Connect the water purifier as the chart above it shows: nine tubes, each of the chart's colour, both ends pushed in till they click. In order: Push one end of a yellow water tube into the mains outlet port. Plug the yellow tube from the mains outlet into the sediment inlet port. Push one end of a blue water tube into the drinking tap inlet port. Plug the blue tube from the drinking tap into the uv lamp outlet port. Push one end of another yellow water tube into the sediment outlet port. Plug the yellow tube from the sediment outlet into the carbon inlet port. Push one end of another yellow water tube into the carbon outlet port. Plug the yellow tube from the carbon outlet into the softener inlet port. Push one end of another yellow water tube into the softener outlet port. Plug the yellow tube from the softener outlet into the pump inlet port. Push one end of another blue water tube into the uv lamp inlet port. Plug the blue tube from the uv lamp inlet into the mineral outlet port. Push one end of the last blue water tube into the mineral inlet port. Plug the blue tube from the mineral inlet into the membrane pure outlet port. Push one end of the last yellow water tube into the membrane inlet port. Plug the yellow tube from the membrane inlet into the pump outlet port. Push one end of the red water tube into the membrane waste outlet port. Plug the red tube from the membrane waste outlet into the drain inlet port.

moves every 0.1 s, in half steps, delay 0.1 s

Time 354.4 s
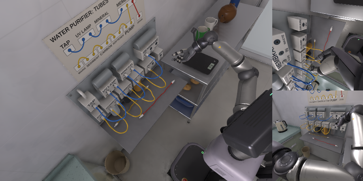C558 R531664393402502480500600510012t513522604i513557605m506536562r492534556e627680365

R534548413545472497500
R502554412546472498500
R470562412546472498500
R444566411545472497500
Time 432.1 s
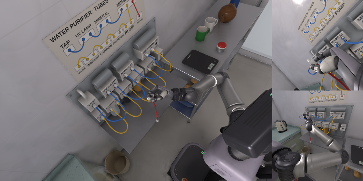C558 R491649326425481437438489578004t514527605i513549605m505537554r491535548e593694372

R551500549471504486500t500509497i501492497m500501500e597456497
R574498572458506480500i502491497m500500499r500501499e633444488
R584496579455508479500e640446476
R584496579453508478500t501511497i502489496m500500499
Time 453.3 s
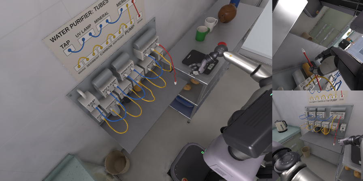C558 R555704400420546538480538410016t512519605i513559606m505536562r492534555e644682352

R485554485459528489500
R483554484459528489500
R478556486459526489500
R472556488459526489500
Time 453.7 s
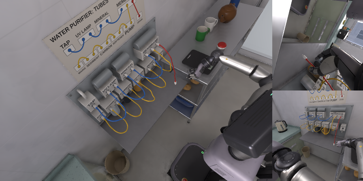C558 R553713398429560537467518407016t512519605i513559606m505536562r492534555e643682353

R466558492459526489500
R456558497459528489500
R447556497461526490500
R457540499473520493500
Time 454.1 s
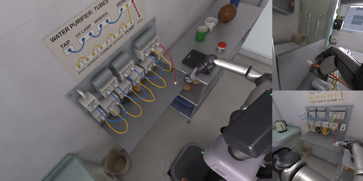C558 R548723397438572532454499411016t512519605i513559606m505536562r492534555e638684357

hold
hold
hold
hold
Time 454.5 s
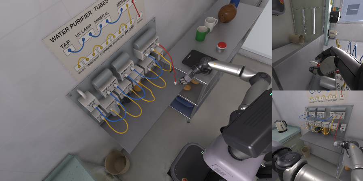C558 R544727397442576529448493415016t512519605i513559606m505536562r492534555e636685359

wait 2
R476502494500500504500
R456504492500500506500
R443508496500500506500
R447506502500500504500
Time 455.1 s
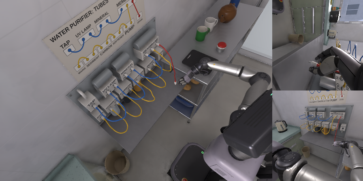C558 R540728396441575529448491415016t512519605i513559606m505536562r492534555e633686361

R465504505
hold
hold
hold
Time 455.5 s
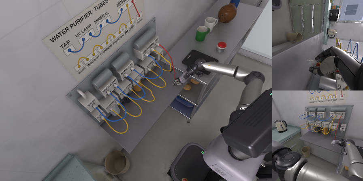C558 R535729397439574529448491415016t512519605i513559606m505536562r492534555e630687363

R499498497
hold
Rt500506500i500493500
hold
Rt500506500i500493500
Rt501506500i501493500
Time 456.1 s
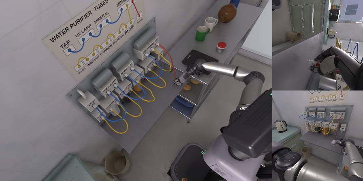C558 R534729397439574529448491415007t512525605i513553606m505536562r492534555e630687363

Rt500506500i501493500
Rt500506500i501492500
Rt501505498i501493497
Rt501511496i502488495m500500498r500500498
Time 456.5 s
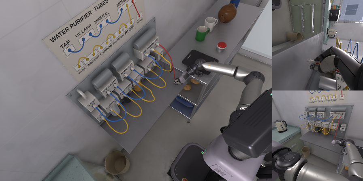C558 R535729397439574529448491415003t512527606i513549607m505536562r492534555e630687363

Rt502516494i503485493m500500497
Rt502516494r500500497
Rm500500497
Rt502514495m500500497r500500498
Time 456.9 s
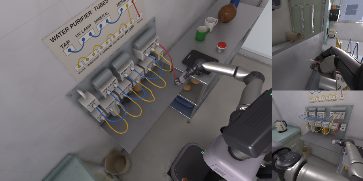C558 R535729397439574529448491415002t512528604i515548606m505536559r492534553e630687363

Rr500500498
Rm500500497r500500498
hold
Rt502515495m500500497r500500498
R498494499502498501500
R502474501514492504500
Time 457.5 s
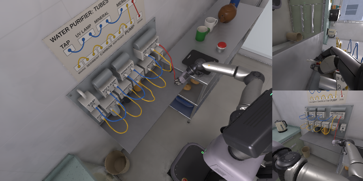C558 R535728397439574529448491415002t512528604i515548605m505536554r492534549e630687363

R506452502526484506500t503514495m500501499r500501498
R508440506537478509500
R511442509541474511500t501515495i501485494m500501499
R514450514543474511500
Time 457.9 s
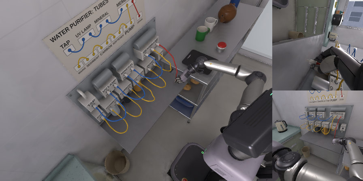C558 R535720398433566534457503410003t513528604i514548605m505537553r492535547e632685362

R516458518542474509500r500501499
R519464521542474509500
R519470523542474509500
R520474526543474511500
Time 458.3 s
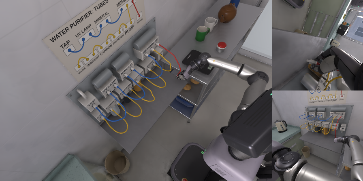C558 R538714401424553538470523407003t512528604i513548605m505538553r492536546e634685361

R522474526543474511500
R522476526543474511500
R522476526542474509500
R520476526542474509500
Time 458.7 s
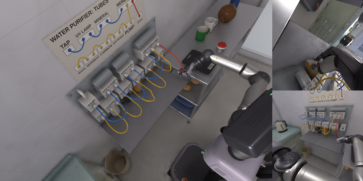C558 R541710406415539537482543412003t512528604i513548605m505538553r492536546e635684360

R517476527542474509500
R513476525543474511500
R507478525543474511500
R499480523543474511500
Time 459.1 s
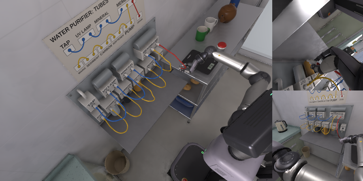C558 R544705410408525531491563423003t512528604i513548605m505538553r492536546e635684360

R493482523544474510500
R486482522544474510500
R481482520542474509500
R476482520541474511500
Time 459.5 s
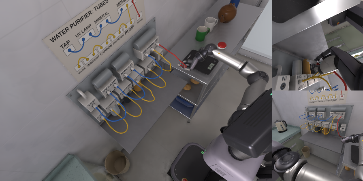C558 R542702414403513521497579439003t512528604i513548605m505538553r492536546e632684362

R474484520541474511500
R474484520543474511500
R474484520544474510500
R467482521544474510500
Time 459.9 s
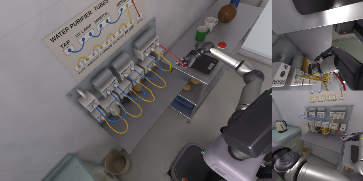C558 R538700417400503508500591459003t512528604i513548605m505538553r492536546e628684364

R460482522544476510500
R444480526543474511500
R432480532541476511500
R426482536533480509500
